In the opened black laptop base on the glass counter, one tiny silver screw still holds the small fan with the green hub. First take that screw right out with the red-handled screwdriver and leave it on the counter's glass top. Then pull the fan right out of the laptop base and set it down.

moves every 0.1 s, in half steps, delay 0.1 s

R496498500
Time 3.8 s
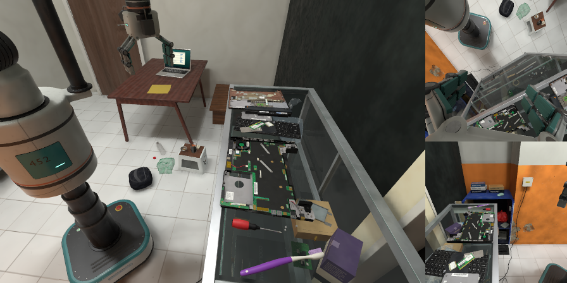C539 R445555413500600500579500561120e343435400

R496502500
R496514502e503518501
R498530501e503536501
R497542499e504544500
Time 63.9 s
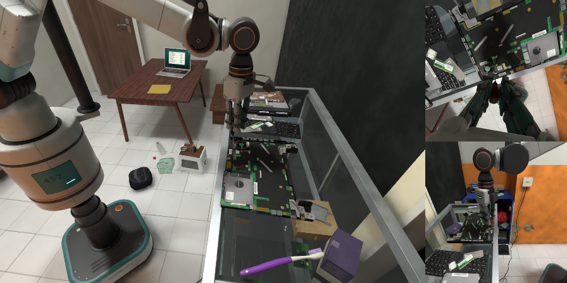C539 R514588381500600500433500426020e401485392

R496490502
R496486502500502500500
R496486500500508500500
R496488500500522500500
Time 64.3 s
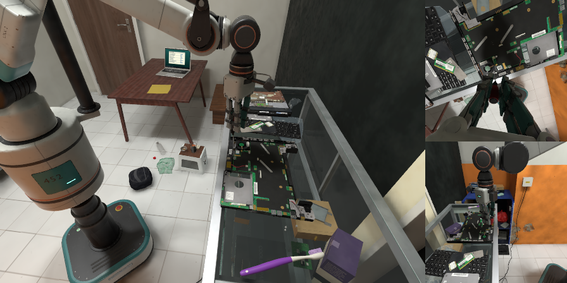C539 R514587381500600500432500427020e401484392

R496492500500540500500
R496494502500566500500
R498494501500588500500
R498494501499602498500
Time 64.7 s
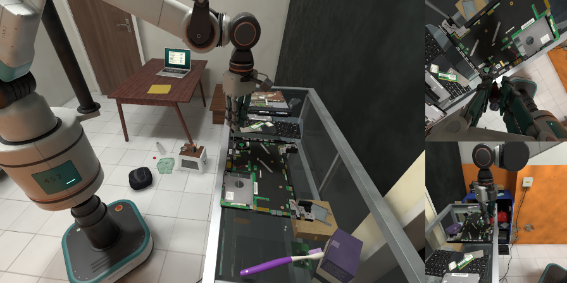C539 R514586381499600500409499460020e401484392

R497494499499608498500
R496494500500610500500
R496494500500610500500
R498494501500612500500
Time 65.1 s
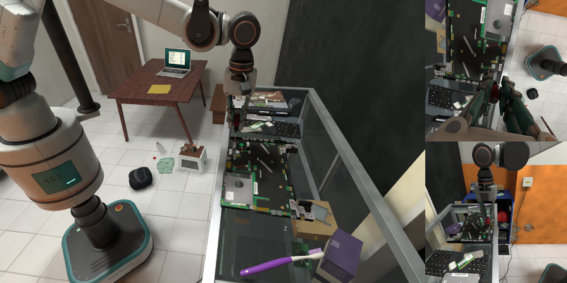C539 R514585381499600500408499540020e400484392

R496494502500612500500
R496494502500610500500
R496494500499610498500
R497496499499612498500
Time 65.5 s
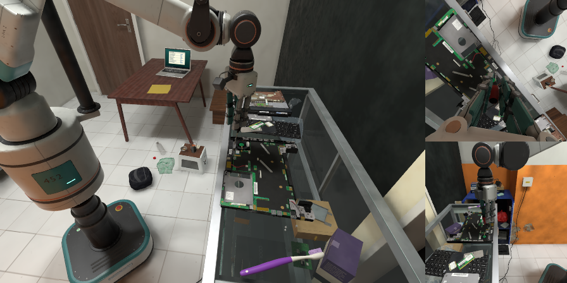C539 R514585381499600500460499592020e400484392

R498496501502612499500
R498496501502610499500
R496496500500610500500
R496496500500612500500
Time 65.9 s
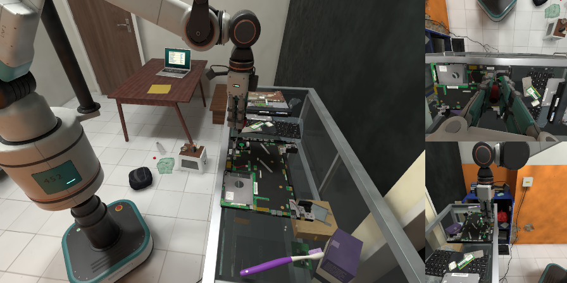C539 R514585381500600501543499590020e400484392

R496496502500612500500
R498496501500610500500
R497498499499610498500
R496498500499612498500
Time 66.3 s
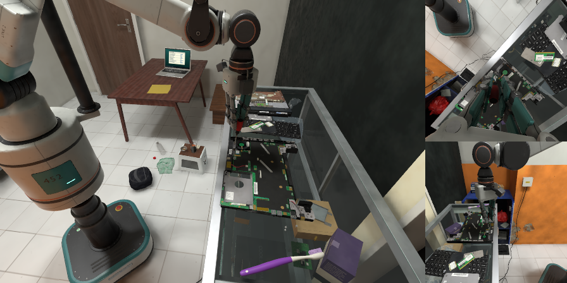C539 R514585381500600500599500517020e400484392

R496496502500610500500
R498496501500606500500
R497496499500598500500
R496496500499578498500
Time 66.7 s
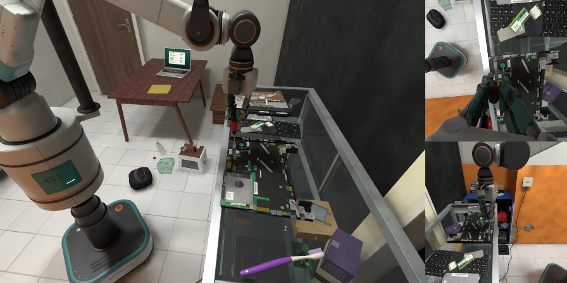C539 R514585381500600500579500439020e400484392

R496496500499556498500
R496496500500530500500
R497496499500510500500
hold
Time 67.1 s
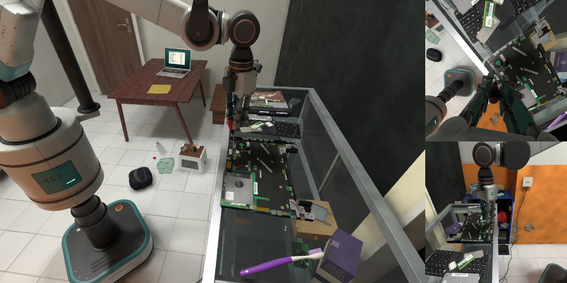C539 R514585381500600500553500415020e400484392

hold
R496500502
R496504502
R498508501
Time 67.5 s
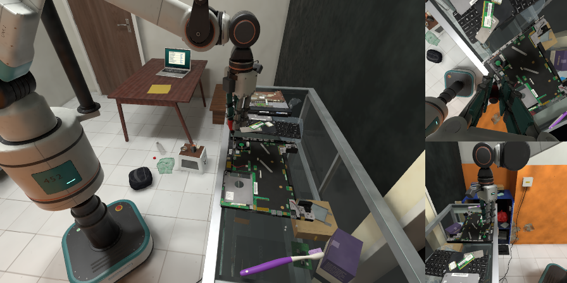C539 R514585381500600499552499415020e400484392

R497508499
R496508500
R496506500
R496502502500498500500
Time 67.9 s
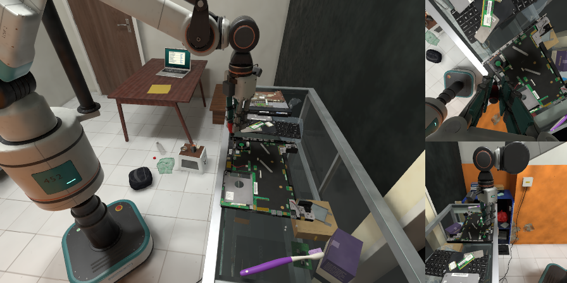C539 R514588381500600499552499415020e401484392

R498500501500494500500
R498500501500484500500
R498502501500470500500
R498502501502448499500
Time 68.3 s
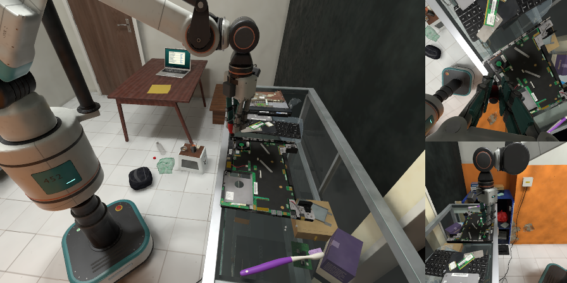C539 R514588381500600499563499422020e401485392

R498502501502428499500
R498502501500410500500
R497500504500398500500
R496500502502394499500
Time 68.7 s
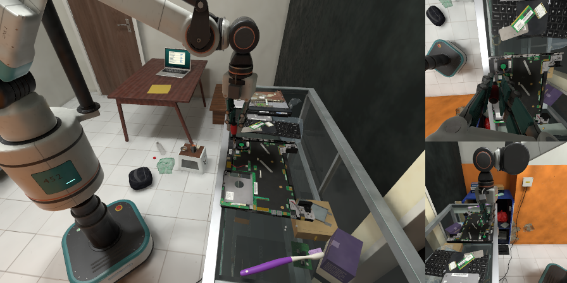C539 R514588381500600499597500477020e401485392

R496500502502392499500
R496500500500392500500
R496500502500392500500
R496500500501392502500
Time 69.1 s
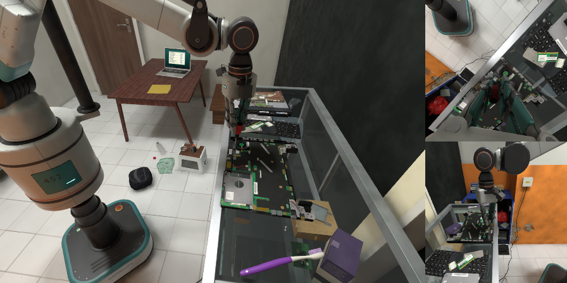C539 R514588381501600500589500546020e401484392

R496500500501392502500
R496500500501392502500
R496500500500392500500
R496500500501394502500
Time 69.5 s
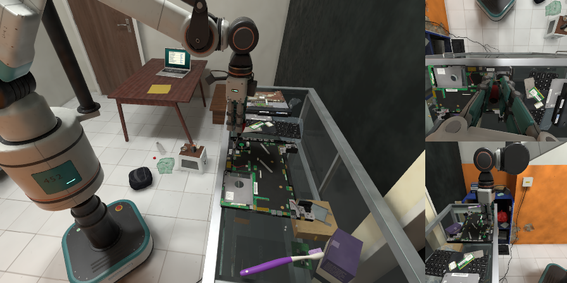C539 R514588381501600500516500599020e401484392

R496500500501394502500
R496500502501392502500
R496500502501392502500
R496500502501392502500
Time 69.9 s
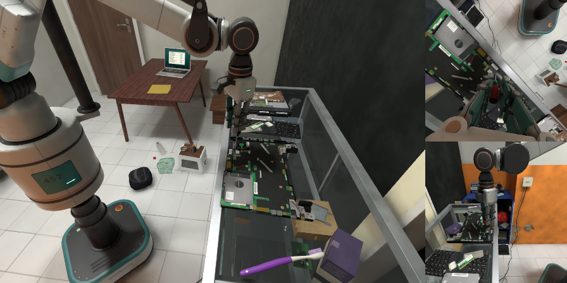C539 R514588381500600500439500579020e401484392

R496500500501392502500
R496500500501392502500
R498500501501392502500
R498500501498392501500
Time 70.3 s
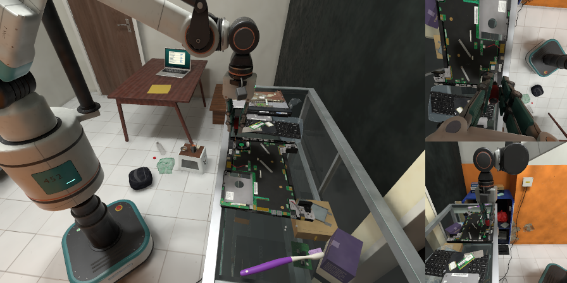C539 R514588381500600500400500509020e401485392

R496500502498394501500
R496500502500406500500
R497500499501418502500
R497500499501438502500
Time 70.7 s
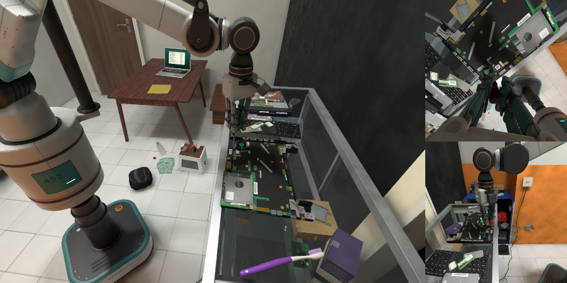C539 R514588381500600500415500447020e401485392

R496500500500456500500
R496500502500476500500
hold
hold
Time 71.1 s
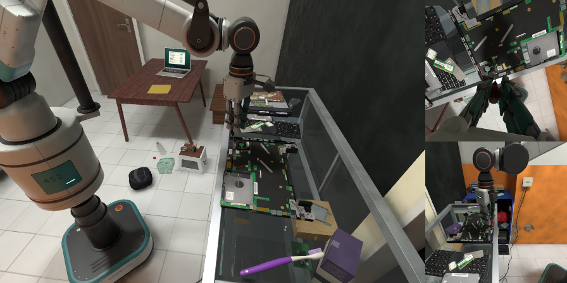C539 R514588381500600500433500426020e401485392

R496500500500500500500
R496498500
R496494500
R496490502
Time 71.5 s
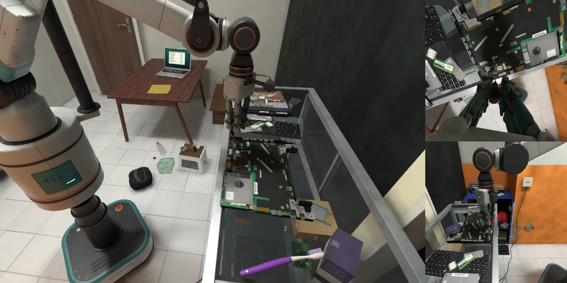C539 R514588381500600500433500426020e401485392

R496486502500504500500
R495486503500508500500
R496488500500522500500
R497492499499540498500
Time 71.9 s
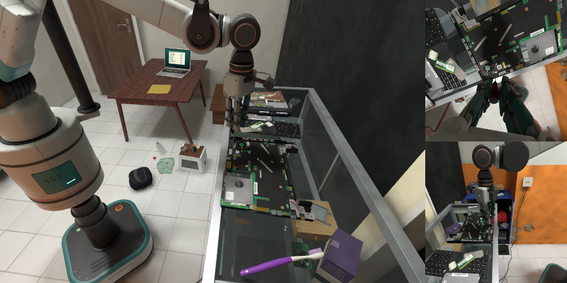C539 R514586381499600500427499432020e401484392

R497494499499566498500
R496494502500588500500
R496494502500602500500
R496494500500608500500
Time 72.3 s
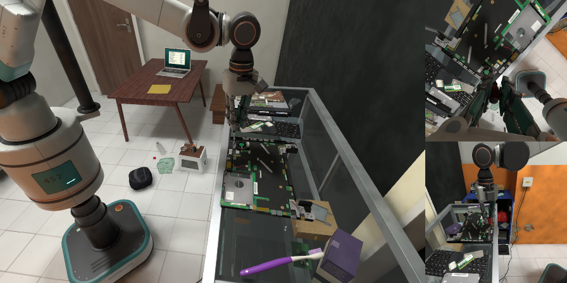C539 R514585381499600500402499478020e400484392

R496494500500610500500
R497494499500612500500
R498494501500612500500
R498494501499610498500
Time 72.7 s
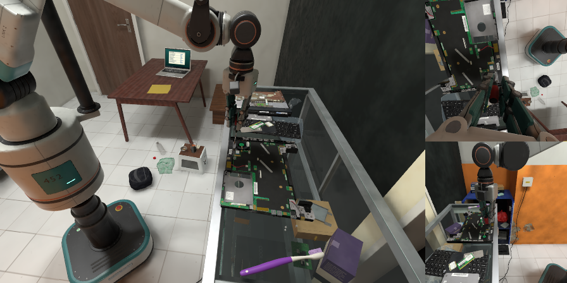C539 R514585381499600500426499567020e400484392

R496494502499610498500
R496494502500610500500
R496496500500612500500
R497498499500612500500
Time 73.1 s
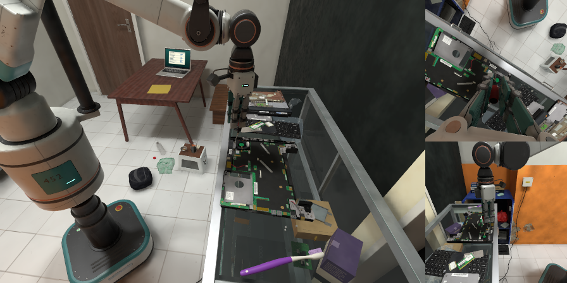C539 R514584381500600500491500600020e400484392

R497496499501610497500
R496496502499610498500
R496496502500612500500
R498496501500612500500
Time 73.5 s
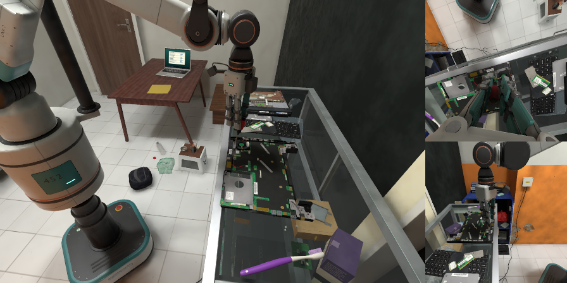C539 R514585381500600500577500564020e400483392

R497496499500610500500
R496496500501610497500
R496496500499612498500
R496496500500612500500
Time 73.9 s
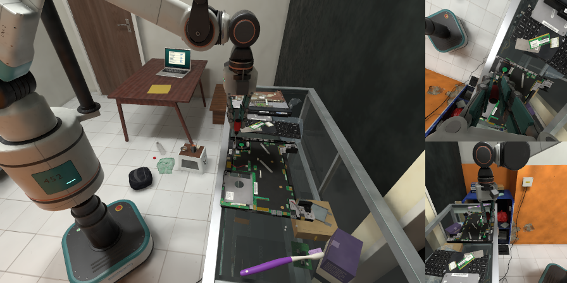C539 R514585381500600500599500484020e400483392

R498496501500606500500
R498496501499598498500
R496496502499578498500
R496496500500556500500
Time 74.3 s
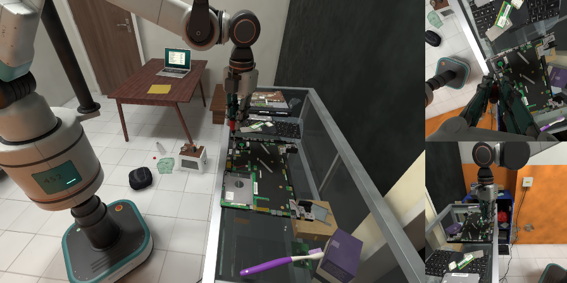C539 R514585381500600499564499423020e400483392

R497496499500530500500
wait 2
R496496500500500500500
R496498500
R496500500
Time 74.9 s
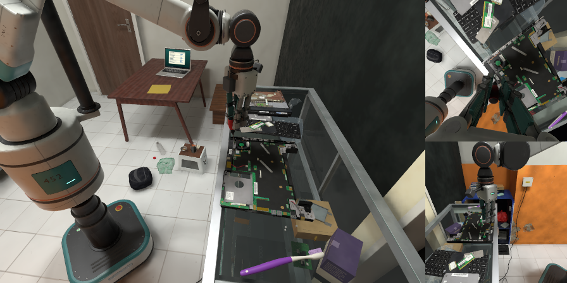C539 R514585381500600499553500415020e400484392

R498504501
R498508501
R498510501
R496508500
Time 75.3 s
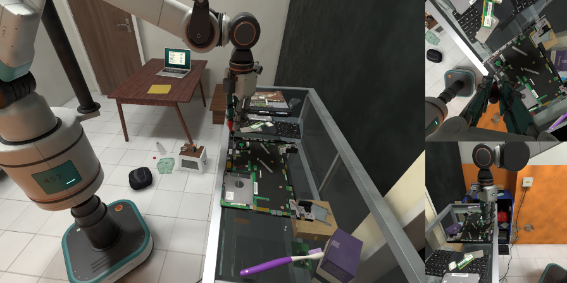C539 R514587381500600499553500415020e401484392

R496504500
R496500500
R498500501500494500500
R498500501500482500500
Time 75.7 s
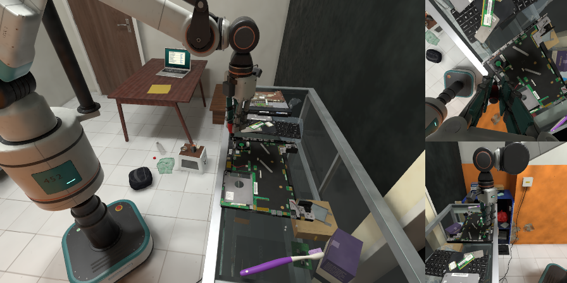C539 R514588381500600499553500415020e401485392

R498502501500468500500
R498502501502448499500
R498502501502430499500
R499502503500412500500
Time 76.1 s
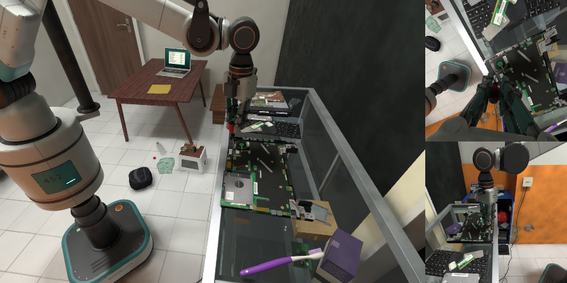C539 R514588381500600500577500436020e401485392

R497500504500398500500
R496500502502392499500
R496500502502392499500
R496500502502392499500
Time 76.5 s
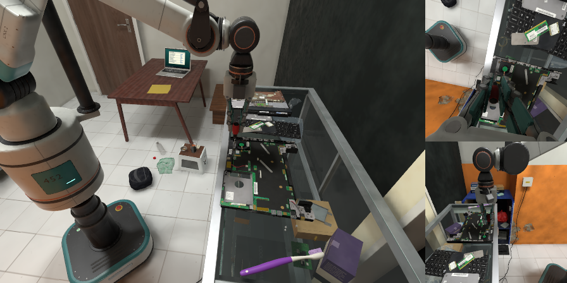C539 R514588381500600499600500497020e401485392

R496500502502392499500
R496500500502392499500
R496500500500392500500
R496500500500392500500
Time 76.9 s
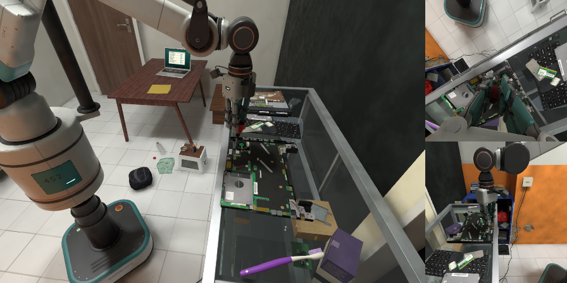C539 R514588381500600500570500571020e401484392

R498500501500392500500
R497500499501392502500
R497500499501392502500
R496500500500392500500
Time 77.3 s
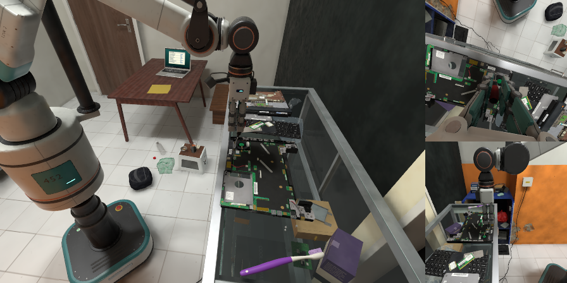C539 R514588381500600501486499599020e401485392

R496500502500392500500
R498500501500392500500
R498500501500392500500
R498500501500392500500
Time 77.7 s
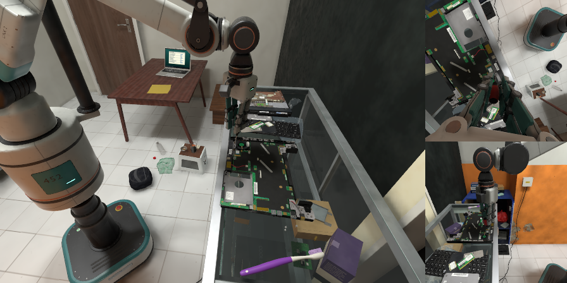C539 R514588381500600500418499557020e401485392

R498500501500392500500
R498500501500392500500
R498500501500394500500
R498500501500406500500
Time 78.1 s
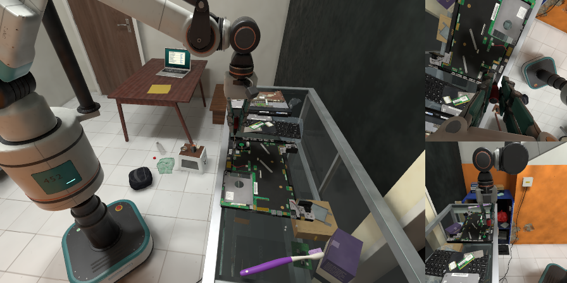C539 R514588381499600500402499479020e402485392

R498500501500420500500
R496500502500436500500
R496500502500454500500
R496500502502476499500
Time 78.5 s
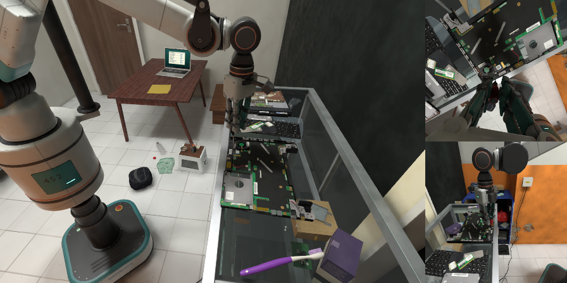C539 R514588381499600499426499433020e402485392

hold
hold
hold
R496494502
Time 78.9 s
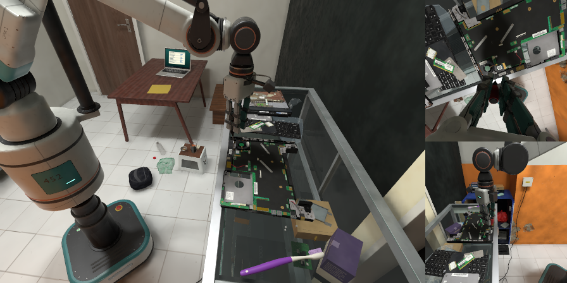C539 R514588381499600500433500426020e401485392

R496490502
R496486500499502498500
R496486500499508498500
R496488502500522500500
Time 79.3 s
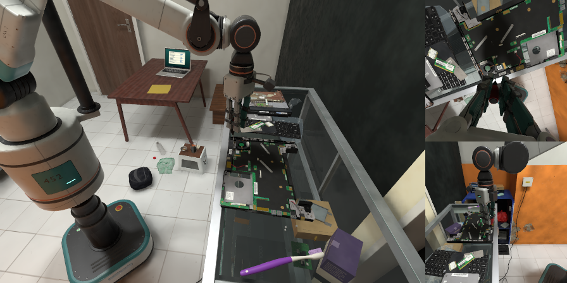C539 R514587381500600500432500427020e400484392

R498492501500540500500
R497494499500566500500
R496494500500590500500
R496494500500602500500
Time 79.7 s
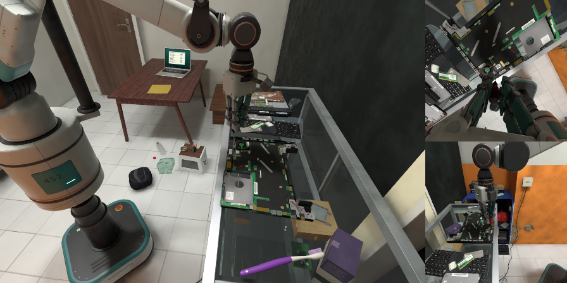C539 R514586381500600500413500451020e400484392

R496494502500608500500
R498494501500610500500
R498494501500610500500
R496494500500610500500
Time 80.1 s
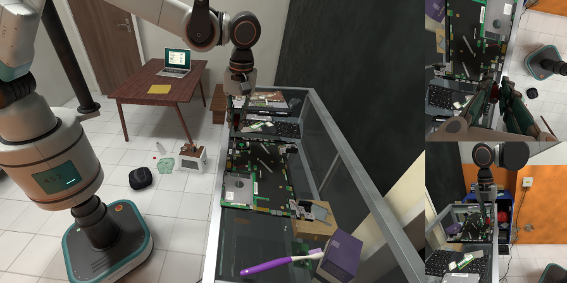C539 R514585381499600500405499530020e400484392

R496494500499612498500
R496494500499612498500
R496494502500610500500
R498496501500610500500
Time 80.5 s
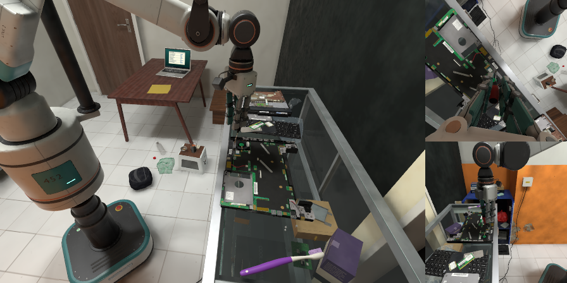C539 R514585381500600500460500592020e400483392

R498496501500612500500
R496496500500612500500
R496496500502610499500
R498496501501610497500
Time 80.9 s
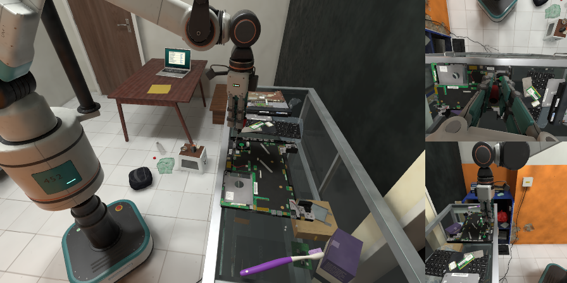C539 R514585381500600500543500590020e400484392

R498496501499612498500
R496496502500612500500
R496496500500610500500
R497496499500610500500
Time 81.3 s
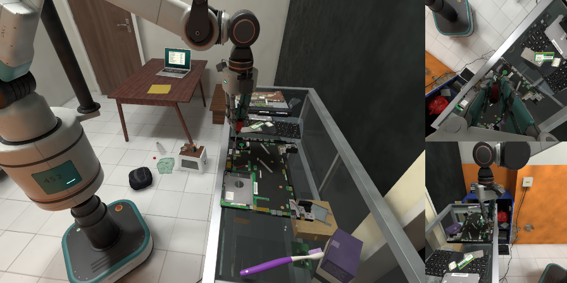C539 R514584381500600500599500516020e400483392

R497496499500610500500
R497498499500606500500
R496498500499600498500
R496496502499580498500
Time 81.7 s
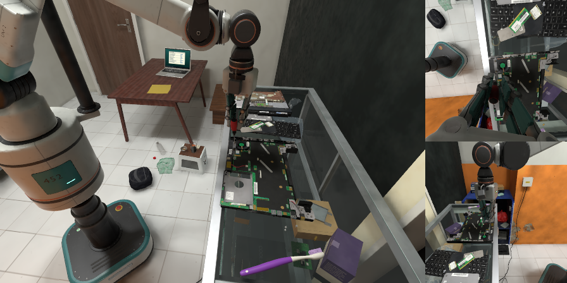C539 R514585381500600500579500439020e400483392

R496494502500556500500
R497496499500530500500
hold
hold
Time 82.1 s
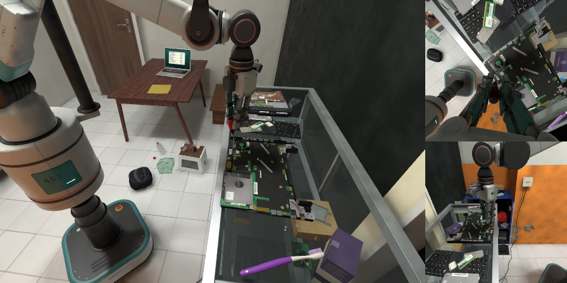C539 R514585381500600500552500415020e400484392

R496496502
hold
hold
hold
R497480499
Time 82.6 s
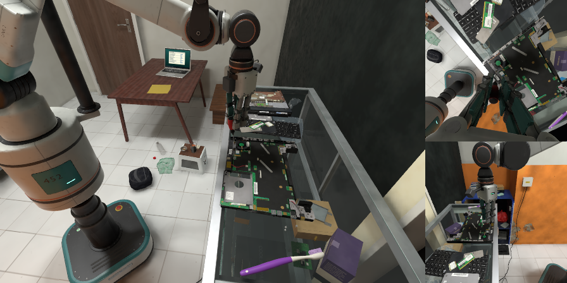C539 R514585381500600500553500415020e400484392

R496462497501502497500
R494450483505504493500
R492448462511506486500
R486466429517512471500
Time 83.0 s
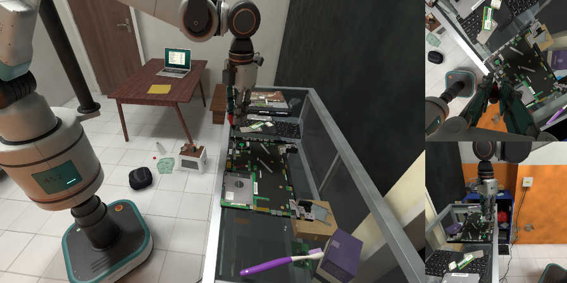C539 R514577379504600502551500414020e395479390

R481490402521518458500
R477506388522522446500
R476516387519526441500
R478524390516528438500
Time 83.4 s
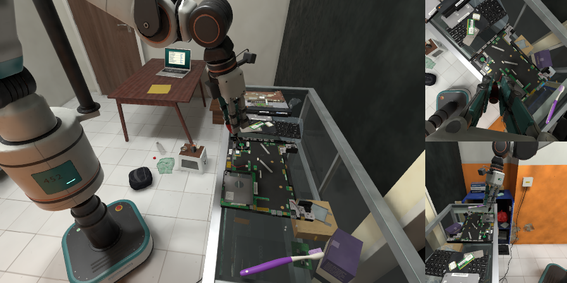C539 R510576357538591514538499407020e380471381

R481530395511530438500
R487534399509534437500
R492538401505536439500
R498540404504536442500
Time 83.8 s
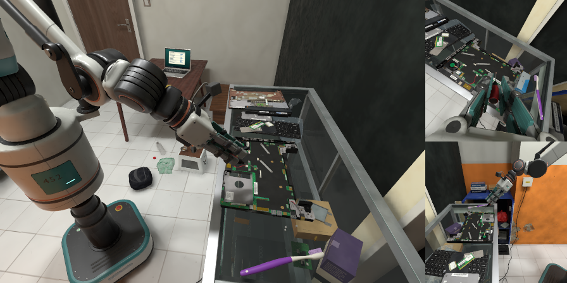C539 R508582337574566509517495402020e378472374

R505540412503536445500
R510542423501534454500
R513544437502528465500
R509552460503520479500
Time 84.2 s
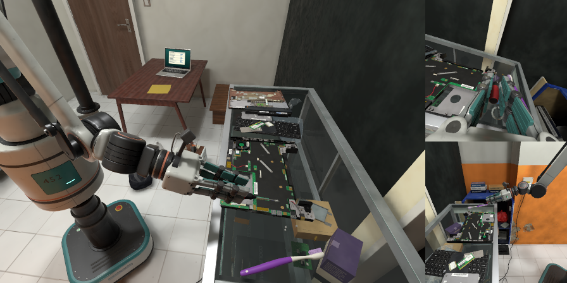C539 R510593315595528485485497401020e395490358

R502558481502510490500
R499550494500504496500
R497538499
R498526501
